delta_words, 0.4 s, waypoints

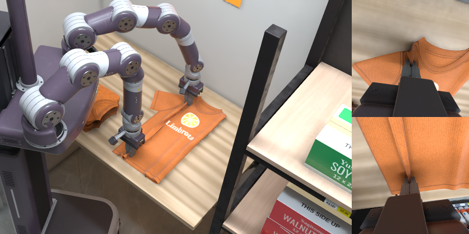R -39 1502 1204, 0 100 0, 80 0 -61, 5. L 194 1503 1507, 0 100 0, 79 0 -61, 5. Base. Camera 1519, 7 73 68, 100 -9 0

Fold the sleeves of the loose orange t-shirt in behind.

R right 8 up 27 near 6 tipaway 0 open 2 L right 8 up 28 near 5 tipaway 2 tipright 1 open 2 B500500500
